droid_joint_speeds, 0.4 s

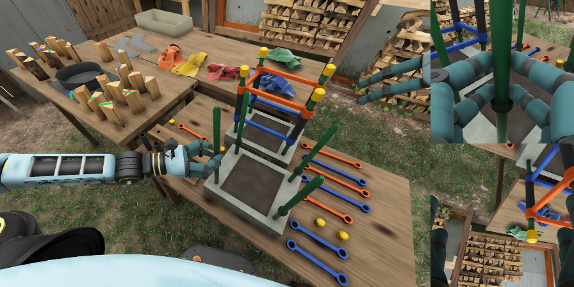R joints 133 69 -102 116 -88 91 135, 479 -297 426, 50 -7 -87, 2 100 -7, 112, tips 19 -66 131, 19 66 131, -19 66 131, -19 -66 131. L joints 61 81 -100 138 -134 -15 -80, 368 65 243, 40 -91 -11, -91 -41 -1, 9, tips 18 12 130, 19 -13 131, -19 -14 131, -19 13 130. Torso joints 649. Base. Camera 125 15 632, 59 12 -80, 20 -98 0

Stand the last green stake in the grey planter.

[0.00, 0.00, 0.00, 0.00, 0.00, 0.00, 0.00, 0.00, 0.000, 0.000, 0.000, 0.000, 0.000, 0.000, 0.000, 0.000, 0.000, 0.000, 0.000, 0.000, -0.02, -0.01, 0.00, -0.01, 0.01, -0.01, -0.02, 1.00, 0.000, 0.000, 0.000, 0.000, 0.002, 0.000, 0.000, 0.003, -0.002, 0.000, 0.003, 0.003, 0.000, 0.000, 0.000, 0.000]
